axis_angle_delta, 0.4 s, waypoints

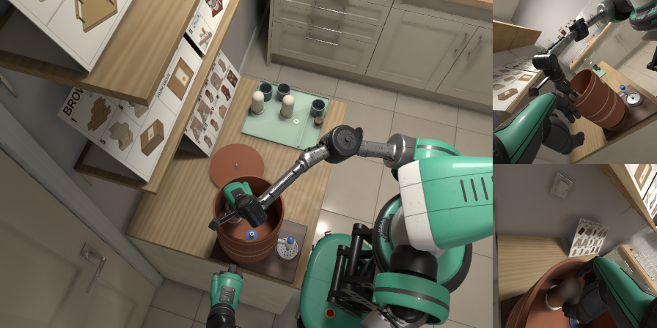R 556 60 318, 0 0 -100, 66 -75 1, 30, tips 15 15 124, 16 77 125, 7 44 63, -10 42 57, -22 41 52. L 485 299 388, 19 -25 -95, -4 97 -26, 24, tips 15 -27 124, 23 -67 125, 6 -66 125, -10 -40 66, -22 -40 59. Base. Camera 381 484 1556, 13 -42 -90, -96 -29 0

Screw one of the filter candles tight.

right position: 0.1 0.0 0.0; rotation: 0.00 0.01 1.00 42.1; gripper: 3.6; thumb: 0.1 -0.5 0.0; index: 0.0 0.3 0.0; middle: 0.0 0.0 0.1; ring: 0.0 0.0 0.0; little: 0.0 0.0 0.1
left position: -0.1 -0.1 0.0; gripper: 2.4; thumb: 0.0 -0.1 0.0; index: 0.0 0.0 0.0; middle: 0.0 0.0 0.0; ring: 0.0 0.0 0.0; little: 0.1 0.0 -0.1
base: 0.0 0.0 0.0
